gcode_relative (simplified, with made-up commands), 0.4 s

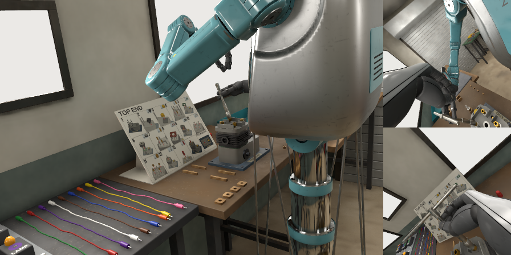R 401 -158 269, 19 98 -10, 93 -21 -29, 4, tips 15 38 124, 21 56 124, 4 56 125. L 334 -94 381, -9 -33 -94, 25 90 -34, 4, tips 16 -37 124, 24 -56 126, 6 -56 125. Base. Camera -313 937 498, 61 -75 -26, -79 -60 -10

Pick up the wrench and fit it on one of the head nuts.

T1 G91 G1 X-7.7 Y-0.2 Z0.5 A0.0 B-3.3 C0.0 S0.0
T2 G91 G1 X0.0 Y0.0 Z0.0 A0.0 B0.0 C0.0 S4.1
